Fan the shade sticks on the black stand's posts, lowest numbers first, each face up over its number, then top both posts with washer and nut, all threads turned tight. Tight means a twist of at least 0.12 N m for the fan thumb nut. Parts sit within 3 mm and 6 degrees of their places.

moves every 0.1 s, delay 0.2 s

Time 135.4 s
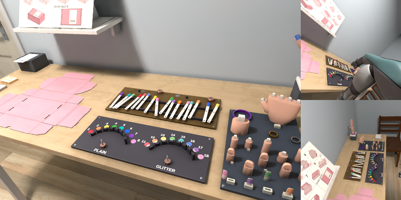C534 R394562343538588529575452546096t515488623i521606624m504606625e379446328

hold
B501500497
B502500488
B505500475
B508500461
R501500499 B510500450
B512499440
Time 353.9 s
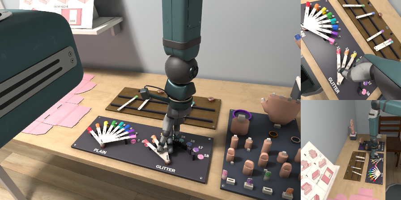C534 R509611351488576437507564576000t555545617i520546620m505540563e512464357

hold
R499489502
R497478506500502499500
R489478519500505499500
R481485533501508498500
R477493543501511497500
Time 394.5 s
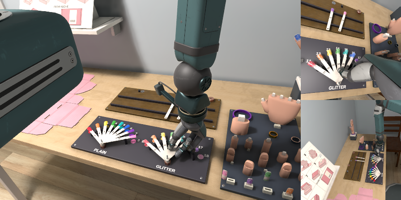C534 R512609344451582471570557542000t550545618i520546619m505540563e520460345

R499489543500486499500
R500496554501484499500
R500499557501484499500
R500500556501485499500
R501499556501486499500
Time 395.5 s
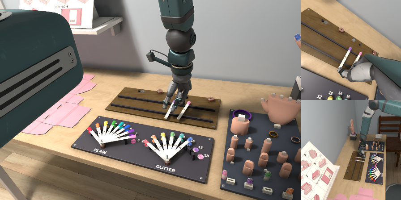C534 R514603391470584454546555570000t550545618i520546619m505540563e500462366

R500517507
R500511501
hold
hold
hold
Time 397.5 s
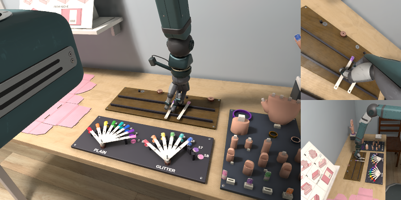C534 R515612397471583452544556571000t546548618i520546619m505540563e499473369

R500504500t500501500
hold
hold
Rt500499500
hold
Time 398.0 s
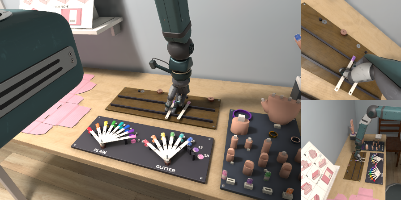C534 R515614397471583452544556571000t546548618i520546619m505540563e499474369

Rt497499501
Rt497500501
Rt497501500
Rt497500500i500499500
Rt497500501
Rt498501500
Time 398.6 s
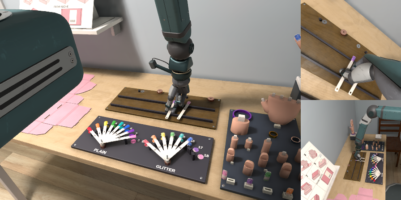C534 R515614397471583452544556571000t544547618i520545620m505540563e499474369

hold
Rt498502500
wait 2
R500498500
R500496500
R500495500
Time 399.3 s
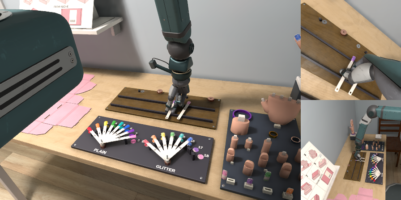C534 R515613398471583452544556571000t544547619i520545620m505540563e499474369

R500495499
R500494499
R500493500
hold
R500498500
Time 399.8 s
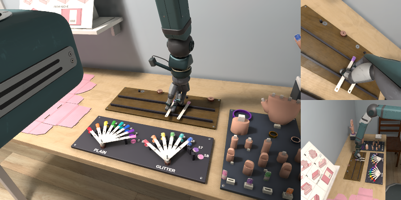C534 R515611397471583452544556571000t543547619i520545620m505540563e499471368

hold
hold
R500489497500501500500
R501478491500503500500
R503479473501509500500
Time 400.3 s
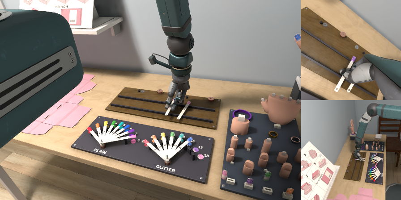C534 R515609397471583452544556570000t543547619i520545620m505540563e499469368

R504488456501515500500
R504495447501518500500
R505498447501519500500
R504500448501519500500
R504500450501519500500
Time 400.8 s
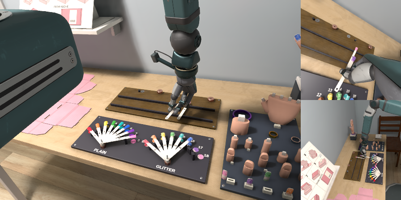C534 R516602374459584465563554556000t543547619i520545620m505540563e507457359

R504500452501519499500
R504500454501519499500
R503501456501518499500
R503503460501517500500
R503507471500513500500
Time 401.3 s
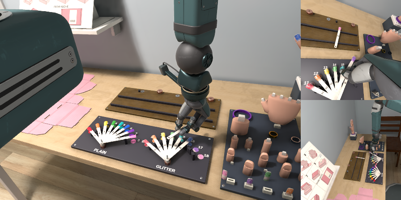C534 R518603353452585481578552536000t543547619i520545620m505540563e517455346

R502510482500508500500
R501508492
hold
hold
hold
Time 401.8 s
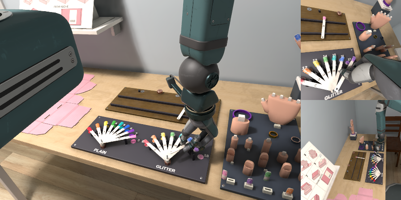C534 R518606345449585488582552525000t543547619i520545620m505540563e522458340

R498500499
R495499499
R493499499500499500500
R493500500
R496502500500499500500
R498503500
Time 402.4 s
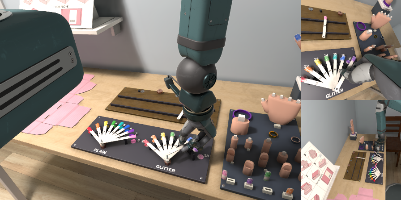C534 R516606344450585487582552526000t543547619i520545620m505540563e522458341

R500504500
R500504500
hold
R500501500
R500502500
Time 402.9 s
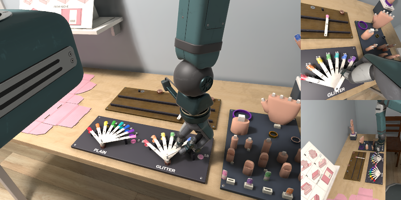C534 R515607344450585487581552526000t543547619i520545620m505540563e522459342

hold
R500501500
hold
hold
R500502499500502500500
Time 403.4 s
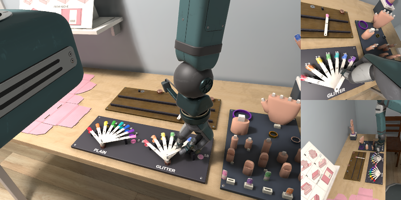C534 R515608344450585487581552526000t543547619i520545620m505540563e522460342

R500503499500505500500
R500502499
R501500499500502500500
hold
hold
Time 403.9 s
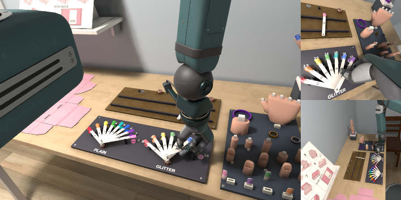C534 R515609344449585490582552523000t543547619i520545619m505540563e523461341

hold
Rt500496501i500501500
hold
Rt500496501
Rt500498501
Rt500500501i500501501
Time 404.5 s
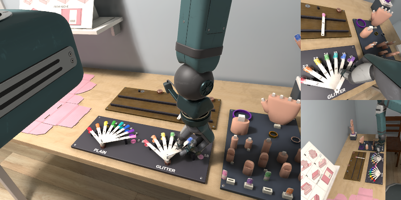C534 R516609344449585490582552522000t544544620i520545619m505540563e523461341

Rt500501500
Rt500503499
hold
hold
Rt502499500i500498499
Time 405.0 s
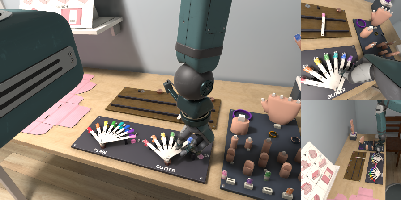C534 R516609344449585490582552522000t545545620i520546620m505540563e523461341

Rt501498500i500497498
hold
Rt503500499i500500499
Rt505501499i500501501
Rt504501499i500502501
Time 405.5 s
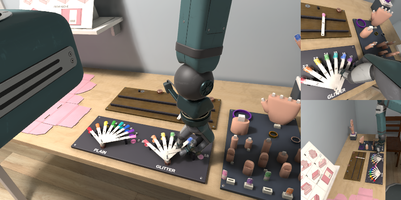C534 R516609344449585490582552522000t546544619i520543618m505540563e523461341

hold
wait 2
R500500499
R501500499500501500500
hold
R500500500
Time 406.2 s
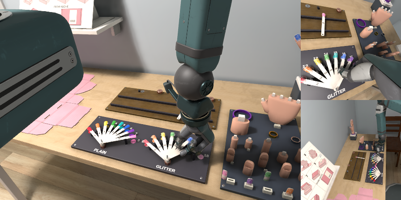C534 R516609344449585490582552522000t550545618i520545619m505540563e523461341

hold
hold
R493497493497498504500
R488495487495496508500
R491500485495496507500
R498506488498498504500
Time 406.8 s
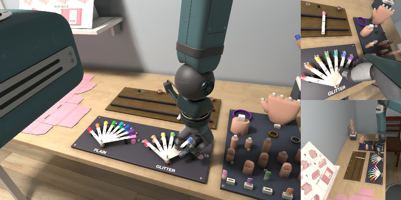C534 R513608341445582486579557522000t550545618i520545619m505540563e523460340

R502506494
R503502499
R500500501500500500500
R498500500t500501499
R498500499t500501500
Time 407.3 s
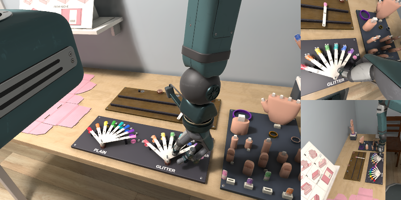C534 R513609338442580483577560522000t550545618i520545619m505540563e525462338

R500500498t500501499
Rt500502498
R501499501t500501498
R500496503t500500498
R499493505t500500499
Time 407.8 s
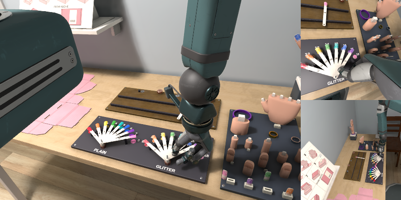C534 R512609337442580483577560522000t551547616i520545619m505540563e525462338

R496493507t499499501
R495495508t499499502
R496498506t500499502
hold
R500500500t500500501
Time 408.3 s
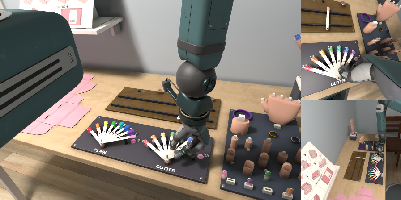C534 R511606341442580483577560522000t550545617i520545619m505540563e522459341

hold
R501498501
R502492508500497500500
R504487517500493499500
R508490530501487499500
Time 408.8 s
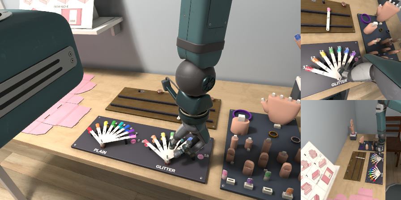C534 R512605342442580483576560523000t550545618i520545619m505540563e522458341

R511495541501483499500
R513499549501482498500
R513500552501482498500
R513500552501482498500
R514500553502482498500
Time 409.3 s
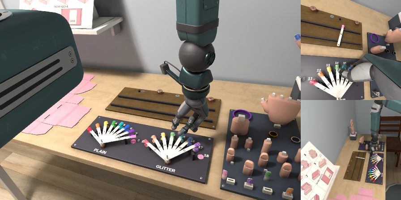C534 R517603362451582469568558545000t550545618i520545619m505540563e513456352

R514500554502483498500
R513501551502485498500
R511507544502488498500
R508514533501491499500
R505518518501495499500
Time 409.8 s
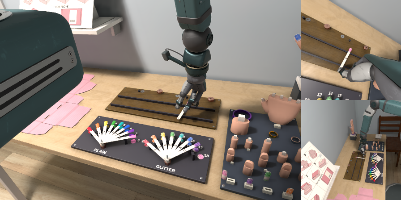C534 R525604390465584458553555565000t550545618i520545619m505540563e506464361

R502517507
R500511501
hold
R499501500500500500500
R500500500
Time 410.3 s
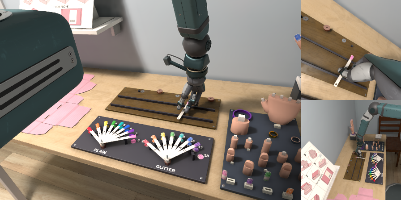C534 R526610393467584457552554567000t550545618i520545619m505540563e506471363

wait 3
Rt497502500
hold
Rt497501500
hold
hold
